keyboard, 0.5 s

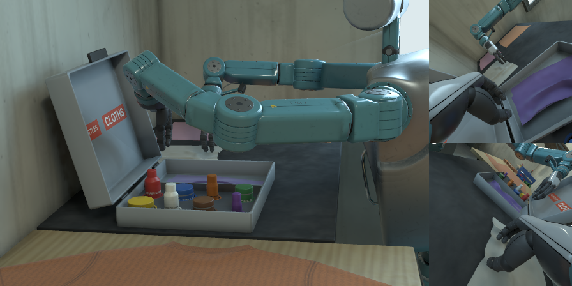R -23 504 1897, 0 100 1, -25 1 -97, 45, tips 15 18 124, 21 76 126, 4 79 125. L -138 417 1596, 0 100 0, -12 0 -99, 22, tips 15 -28 124, 21 -65 125, 4 -66 125. Base. Camera 540, -1 25 97, 100 3 0

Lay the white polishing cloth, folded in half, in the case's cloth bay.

R> d1 s3 x5 thumb 0 3 0 index 0 -2 0 middle 0 -1 0
